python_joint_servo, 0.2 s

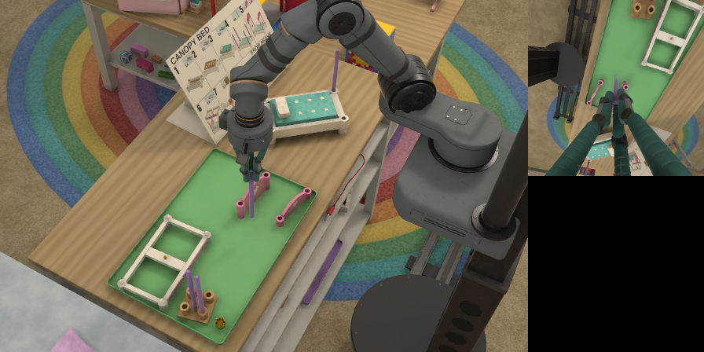R joints 4 -43 31 111 -11 44 56, 485 215 254, 0 1 -100, 46 89 1, 10. Torso joints 865. Base. Camera -32 1059 1496, 31 -54 -78, -87 -49 -1
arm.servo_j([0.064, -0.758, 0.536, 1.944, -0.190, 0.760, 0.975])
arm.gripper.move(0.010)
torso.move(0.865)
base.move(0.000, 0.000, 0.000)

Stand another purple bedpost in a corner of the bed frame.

arm.servo_j([0.159, -0.767, 0.471, 2.077, -0.177, 0.691, 0.962])
arm.gripper.move(0.000)
